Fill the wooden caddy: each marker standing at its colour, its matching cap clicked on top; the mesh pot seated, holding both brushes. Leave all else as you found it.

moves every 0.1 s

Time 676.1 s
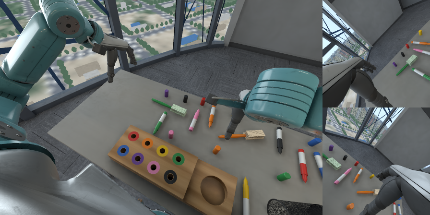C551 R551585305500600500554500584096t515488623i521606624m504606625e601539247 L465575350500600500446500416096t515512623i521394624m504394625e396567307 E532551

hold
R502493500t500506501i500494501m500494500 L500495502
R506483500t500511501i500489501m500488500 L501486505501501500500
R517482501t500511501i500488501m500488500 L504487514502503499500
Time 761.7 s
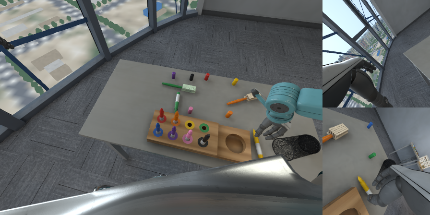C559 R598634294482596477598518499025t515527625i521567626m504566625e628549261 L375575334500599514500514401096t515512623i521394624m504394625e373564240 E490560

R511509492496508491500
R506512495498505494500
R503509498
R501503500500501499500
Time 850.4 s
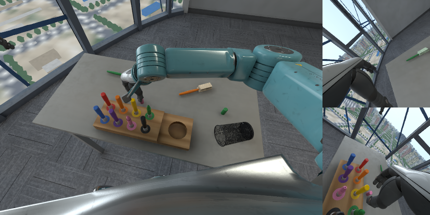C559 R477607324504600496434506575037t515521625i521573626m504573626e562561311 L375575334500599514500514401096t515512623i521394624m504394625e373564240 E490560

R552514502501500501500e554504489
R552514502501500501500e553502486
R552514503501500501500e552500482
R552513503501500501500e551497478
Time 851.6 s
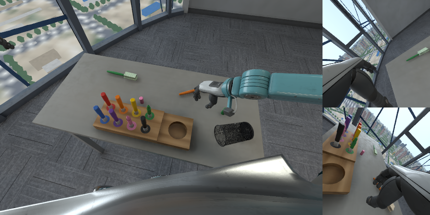C559 R543624327499600501433498575037t515521625i521573626m504573626e620551279 L375575334500599514500514401096t515512623i521394624m504394625e373564240 E490560

R552513503501500501500
R552513502501500501500
R549512502501500501500
R545512503501500501500
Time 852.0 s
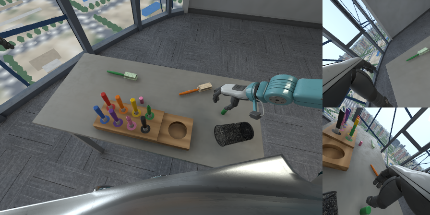C559 R565630328497600503433496574037t515521625i521573626m504573626e627545268 L375575334500599514500514401096t515512623i521394624m504394625e373564240 E490560

R532514502
R519515501501500500500
R507510500
R502504500
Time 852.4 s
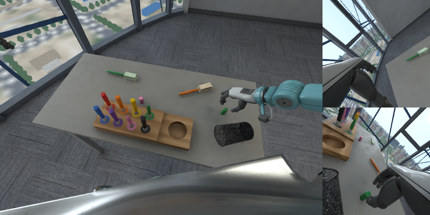C559 R572634329496600504433495574037t515521625i521573626m504573626e628544266 L375575334500599514500514401096t515512623i521394624m504394625e373564240 E490560

hold
hold
R499507500
R499515500
R500519500
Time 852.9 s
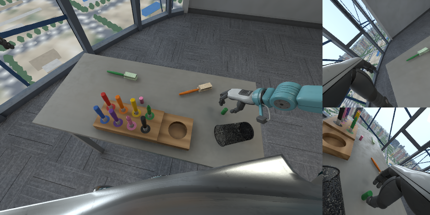C559 R572637329497600504433495574037t515521625i521573626m504573626e627545267 L375575334500599514500514401096t515512623i521394624m504394625e373564240 E490560

R500518500t500504500i500496500m500497500
R500513500t500509500i500490500m500491500
R500508500t500504500i500495500m500496500
R500504500t501506499i500496499m501498499
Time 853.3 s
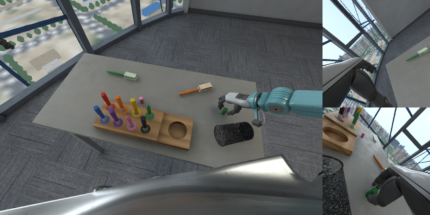C559 R572643329497600504433495574025t515527625i521566626m504567626e625549269 L375575334500599514500514401096t515512623i521394624m504394625e373564240 E490560

R500502500t500502500i500496500m500497500
Rt500504500i500495500m500495500
Rt500503500m500495500
Rt500501500m500499500
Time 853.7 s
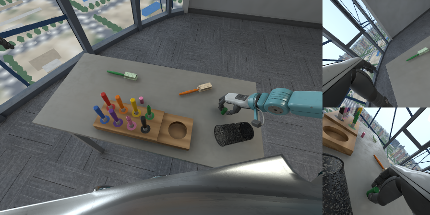C559 R572644329497600504433495574017t515531624i521562626m504563625e625549269 L375575334500599514500514401096t515512623i521394624m504394625e373564240 E490560

Rt500505499i500496499m500498500
R500499500t500501500i500499500m500499500
R497489500t500504499i500497499m500498499
R492479499t501506498i500496499m500498499
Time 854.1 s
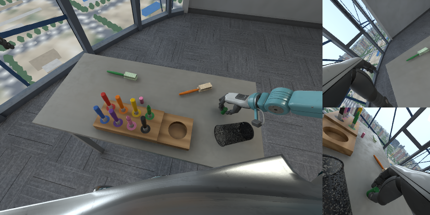C559 R571642329497600504433495574014t515532624i521560625m504562625e626548269 L375575334500599514500514401096t515512623i521394624m504394625e373564240 E490560

R477476497
R463478496t500505499i500496499
R454479496m500497499
R451480495t500506499e490510516
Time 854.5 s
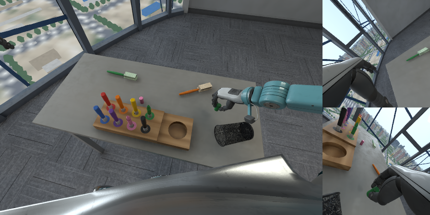C559 R558632327497600504433495574013t515533624i521559625m504562625e625549270 L375575334500599514500514401096t515512623i521394624m504394625e373564240 E490560

R450481495
R450481495i500496499
R450482494
R450482495t500504499i500497499
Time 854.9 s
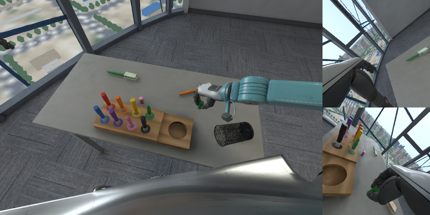C559 R536624325497600504433495575012t515533624i521559625m504561625e619555278 L375575334500599514500514401096t515512623i521394624m504394625e373564240 E490560

R450481495t500503499i500498499m500498500
R450481495i500499500m500499500e468515530
R450481495t500502499
R451482495
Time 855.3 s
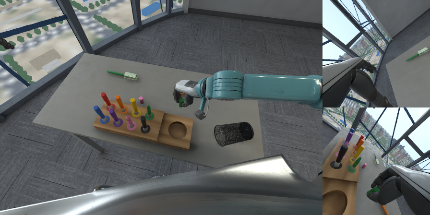C559 R515616323497600504433495574013t515533624i522559625m504562625e605563291 L375575334500599514500514401096t515512623i521394624m504394625e373564240 E490560

R451482495
R451481495
R452482495t500504499e453505524
R457485496i499498499e456501520
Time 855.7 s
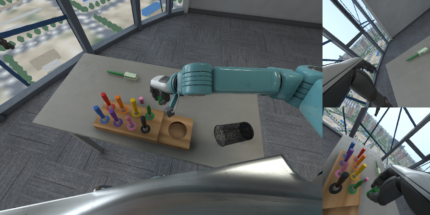C559 R494609321497600504433495574013t515532624i522559625m504562625e586567302 L375575334500599514500514401096t515512623i521394624m504394625e373564240 E490560

R468494497m501498499
R480503497
R491505499t501505499
Rt501506499i500497499
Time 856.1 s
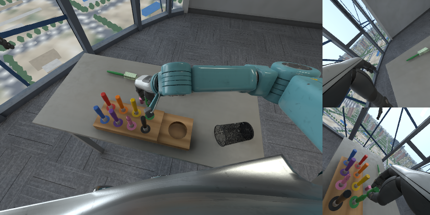C559 R485608320497600504433495575013t515532624i521559625m504561625e576568305 L375575334500599514500514401096t515512623i521394624m504394625e373564240 E490560

Rm500498499
hold
Rt500505499
R501503499500500501500t500504499
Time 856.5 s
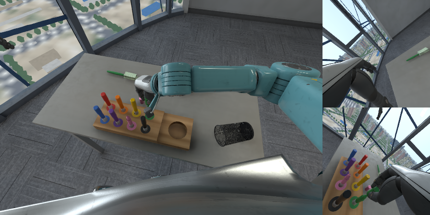C559 R485608320497600504433495574012t516533624i521559625m504561625e576568305 L375575334500599514500514401096t515512623i521394624m504394625e373564240 E490560

R501506499i500498500m500498500
R501509499t500503499
R500510500
R500511500t500502499i500499499m500499499
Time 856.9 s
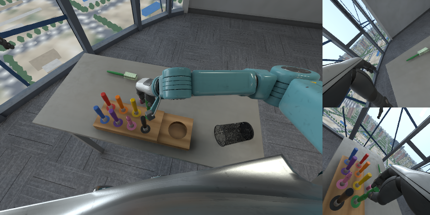C559 R485611320496600504434494574013t515532624i521559626m504561626e577570304 L375575334500599514500514401096t515512623i521394624m504394625e373564240 E490560

R500511500
R500511500t500501500
R500509500t500502500m500499500
R500506500t500501500
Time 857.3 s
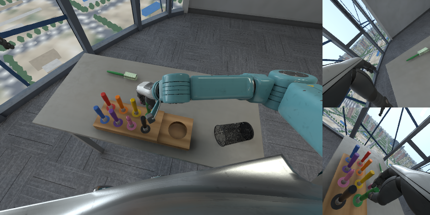C559 R485616320496600504433494574014t515532624i521559625m504562625e577572302 L375575334500599514500514401096t515512623i521394624m504394625e373564240 E490560

R500503500t500500499i500501500m500501500
Rt500499500i500502500
Rt500498500i500502500m500502500
Rt500497500i500503500m500503500
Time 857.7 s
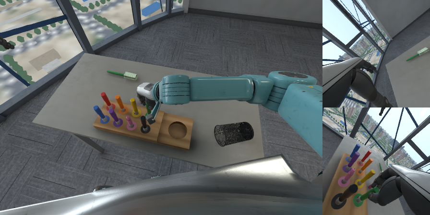C559 R485616320496600504433494574016t515531624i521561625m504563625e577572302 L375575334500599514500514401096t515512623i521394624m504394625e373564240 E490560

Rt500494500i500507500m500506500
Rt500494500i500509500m500507500
hold
Rm500502500
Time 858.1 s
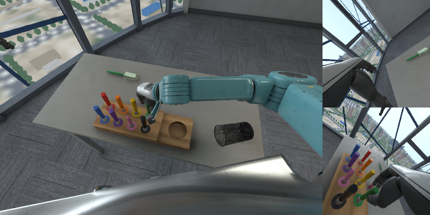C559 R485616320496600504433494574030t515525624i521569625m504570625e577572302 L375575334500599514500514401096t515512623i521394624m504394625e373564240 E490560

R500498500
R500488500t500499500
R500478500
R503479497497500497500
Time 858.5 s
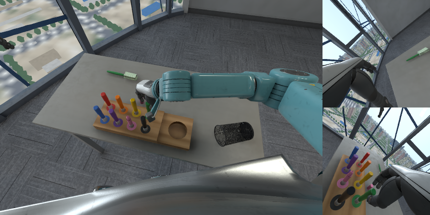C559 R485612320496600504433494574032t515524624i521570625m504570625e577571303 L375575334500599514500514401096t515512623i521394624m504394625e373564240 E490560

R506486494494500494500e496486509
R507495492493500493500
R507502492493500494500
R504506495496500496500
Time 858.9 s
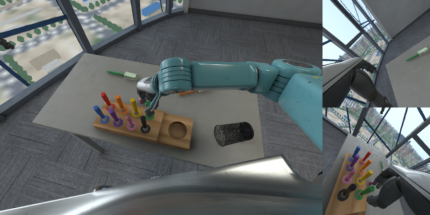C559 R488609316504600495434507574032t515524624i521570625m504570625e575567306 L375575334500599514500514401096t515512623i521394624m504394625e373564240 E490560

R502508499
R501510499
R501512499
R502514499i500501501
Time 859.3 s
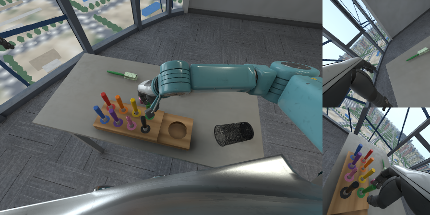C559 R488611316505600495433507574030t515524624i521568624m504568624e575568305 L375575334500599514500514401096t515512623i521394624m504394625e373564240 E490560

R503517499
R503517498i500504502m500504502
R504514498
R504503499i500507502m500507502
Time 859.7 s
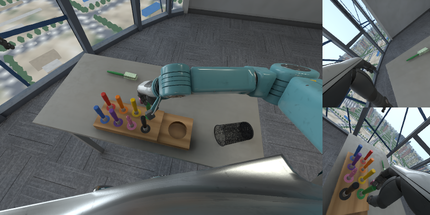C559 R488612316503600496433505574028t515523624i521566624m504566624e576569305 L375575335500599514500514401096t515512623i521394624m504394625e373564241 E490560

R502493501i500508503m500507503
R500491501m500506502
Ri500501500m500499500
Ri500497499
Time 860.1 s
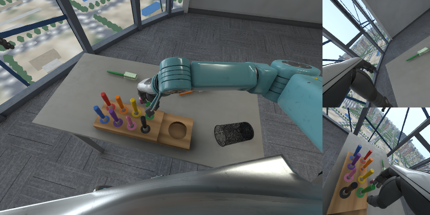C559 R488609316506600494434508574035t515523624i521573627m504573626e575567306 L375575334500599514500514401096t515512623i521394624m504394625e373564240 E490560

Rm500497499
hold
hold
R498490505t500498501i500502500m500502500
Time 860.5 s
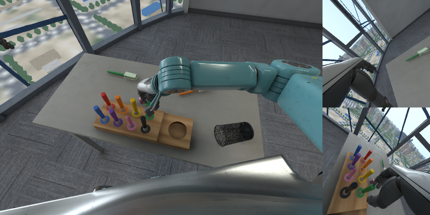C559 R488609316506600494434509574033t515523624i521571626m504571625e575567306 L375575334500599514500514401096t515512623i521394624m504394625e373564240 E490560

R494483512500500501500
R486491525501500502500t500498500e490490507
R480505538503500502500
R477513544503500503500
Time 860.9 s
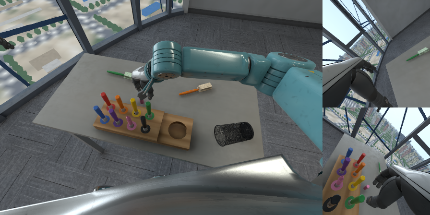C559 R482607328504600496433505574037t515521624i521573626m504573626e571564308 L375575334500599514500514401096t515512623i521394624m504394625e373564240 E490560

R476517545503500503500
R479527539504500503500
R484537531505500504500
R491545518504500504500
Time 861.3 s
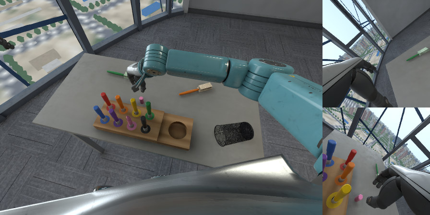C559 R474619344499600501433499575037t515521624i521573626m504573626e562568307 L375575334500599514500514401096t515512623i521394624m504394625e373564240 E490560

R497547507504500503500e496520489
R500540500503500502500
R501529499
R501516499
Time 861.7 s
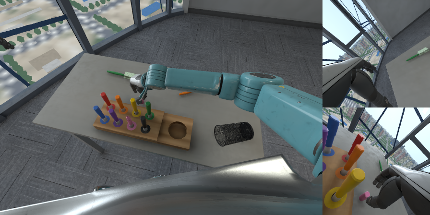C559 R474634344497600504434495575037t515521624i521573626m504573626e561575304 L375575334500599514500514401096t515512623i521394624m504394625e373564240 E490560

hold
hold
hold
R500508500
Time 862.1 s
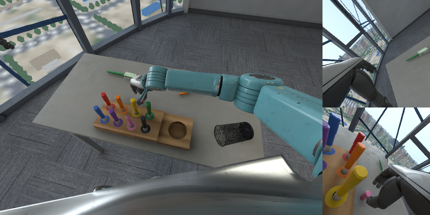C559 R474635344497600504434495575037t515521624i521573626m504573626e561575303 L375575334500599514500514401096t515512623i521394624m504394625e373564240 E490560

R499515500
R499519500
R500518500t500503500i500496500m500497500
R501514500t500509500i500490500m500491500
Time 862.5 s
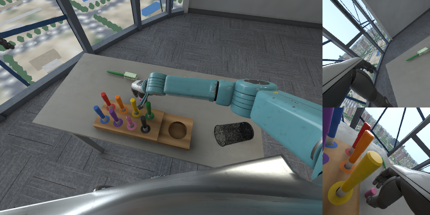C559 R474642344497600504433495575034t515522624i521571626m504571626e559578301 L375575334500599514500514401096t515512623i521394624m504394625e373564240 E490560

R500508500t500504500i500495500m500497500
R500504499t501506499i500496499m500498499
R500502500t500501500i500496500m500497500
R500501500t500503500i500495500m500495500
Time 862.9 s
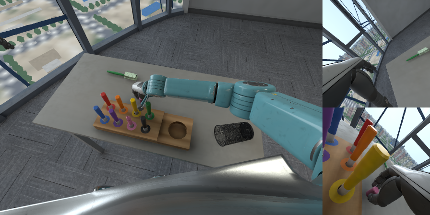C559 R474644344497600504434495575022t515528624i521564626m504565625e558579300 L375575334500599514500514401096t515512623i521394624m504394625e373564240 E490560

Rt500503500m500495500
Rt500504500m500496500
Rt500501500i500498500m500499500
R500498500t500504499i500496499m500498499
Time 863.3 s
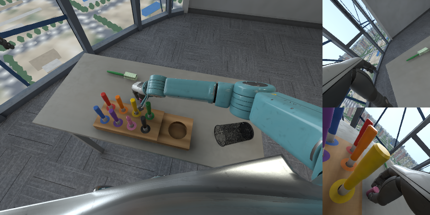C559 R473644344497600504433495575015t515531624i521561626m504561625e558579300 L375575334500599514500514401096t515512623i521394624m504394625e373564240 E490560

R500488500t501508498i500492498m500498499
R500475501t500504499i500496499
R500462500t501505499i499496499e509483511
R500453500e509478514
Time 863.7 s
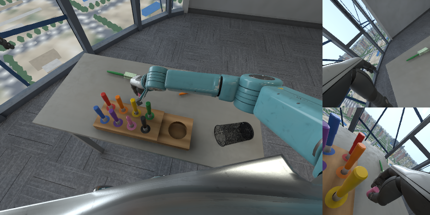C559 R473632344496600504434495575013t515532624i521559626m504560625e561576303 L375575334500599514500514401096t515512623i521394624m504394625e373564240 E490560

R499448497i499495499m500498500e508478513
R499447493t501506499e506480511
R496451482t501505499e503483509
R494458470t500504499i500496499e499487506
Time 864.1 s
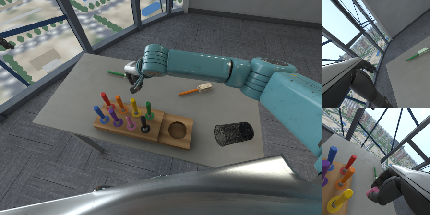C559 R472610339497600504433495574013t515531624i521559626m504560625e563567308 L375575334500599514500514401096t515512623i521394624m504394625e373564240 E490560

R492468460t500503499i500497499m500500499e495493503
R490477453t500502500e490498501
R489482450i500498499e485501501
R489485451t500502499e481503500
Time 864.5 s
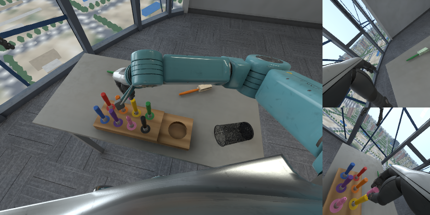C559 R468600319496600504434495575014t515530625i521559626m504560624e559566309 L375575334500599514500514401096t515512623i521394624m504394625e373564240 E490560

R491498459m500500501e483507497
R493512469t501501500i500499500
R497521483t501504499i500498499m500499500
R499522494t501506499i500497499
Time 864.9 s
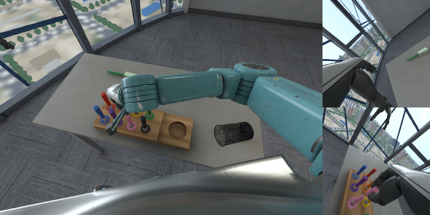C559 R466605308497600504434495575014t515531624i521559626m504560625e554570307 L375575334500599514500514401096t515512623i521394624m504394625e373564240 E490560

R500515500t500505499
hold
R500501500t500503499
hold
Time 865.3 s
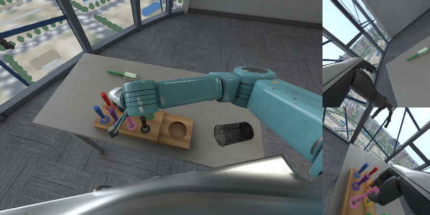C559 R466608308497600504434495575014t515531624i521559626m504560625e555572305 L375575334500599514500514401096t515512623i521394624m504394625e373564240 E490560

Rt501502500
R500503500t501503500
R499506501t501504499
R499509501t501503499
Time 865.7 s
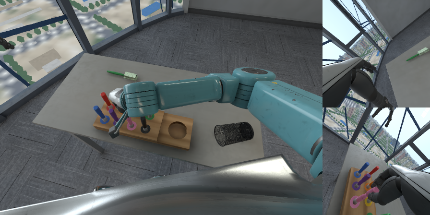C559 R466610308497600504433495575014t515531624i521559626m504560625e555572305 L375575334500599514500514401096t515512623i521394624m504394625e373564240 E490560

R500510500i500498500
R500511500
R500511500
R500510500t500502500
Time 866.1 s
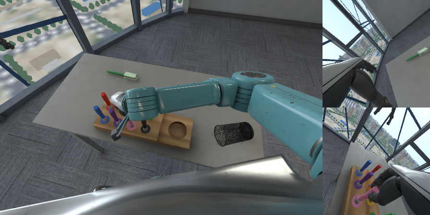C559 R466614308497600504433495574014t515531624i521559626m504560625e555574304 L375575334500599514500514401096t515512623i521394624m504394625e373564240 E490560

R500509500t500501500i500498499
R500506500t500501500i500499500
R500503500t500500499i500501500m500501500
Rt500499500i500502500m500502500
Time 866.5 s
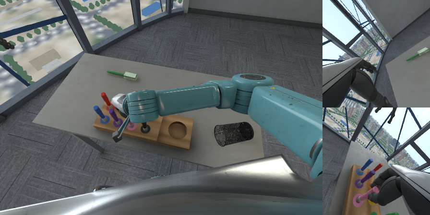C559 R466616308497600504433495574015t515530624i522560626m504561625e556576303 L375575334500599514500514401096t515512623i521394624m504394625e373564240 E490560

Rt500498500i500502500m500503500
Rt500497500i500503500m500503500
Rt500494500i500508500m500506500
Rt500494500i500510499m500507500
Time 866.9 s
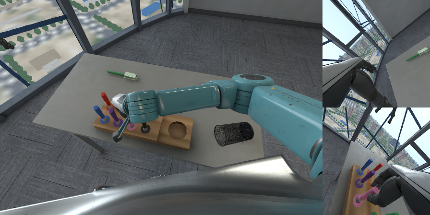C559 R466616308497600504433495575026t515525624i522566626m504566625e556576303 L375575334500599514500514401096t515512623i521394624m504394625e373564240 E490560

Rt500497500i500507499m500506500
Rt500499500
R500498500
R500488500e498492505
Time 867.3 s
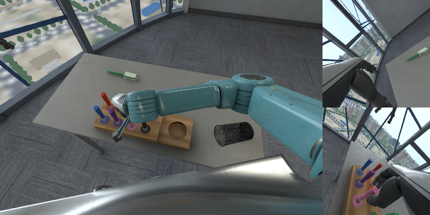C559 R466616308497600504434495575032t515523624i522571625m504570625e556576303 L375575334500599514500514401096t515512623i521394624m504394625e373564240 E490560

R500478499
R503479497497500497500
R506487493494500495500
R507496492493500494500
